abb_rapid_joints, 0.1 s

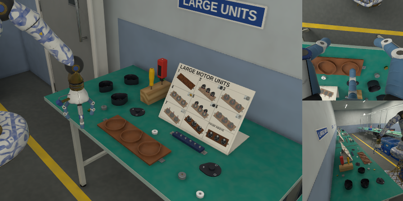R joints -8 26 -7 121 5 35 -85, 445 10 139, -2 0 -100, 14 99 0, 103, tips 0 -60 147, 51 30 147, -51 30 147. Torso joints 589. Base. Camera 247 -1085 871, 38 77 -51, 90 -44 1
MoveAbsJ [-7.8,25.5,-7.4,120.5,5.4,35.2,-85.1], vmax, fine, tool0;
g_MoveTo 102.8;
Set_thumb [0.0,-60.1,146.6];
Set_index [51.0,29.6,146.8];
Set_middle [-51.1,29.6,146.8];
Set_torso [588.9];
Set_base [0.0,0.0,0.0];

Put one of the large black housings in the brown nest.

MoveAbsJ [-10.8,32.8,-6.1,117.0,6.8,30.7,-80.6], vmax, fine, tool0;
g_MoveTo 105.4;
Set_thumb [0.0,-60.6,146.4];
Set_index [52.6,30.5,146.5];
Set_middle [-52.6,30.5,146.5];
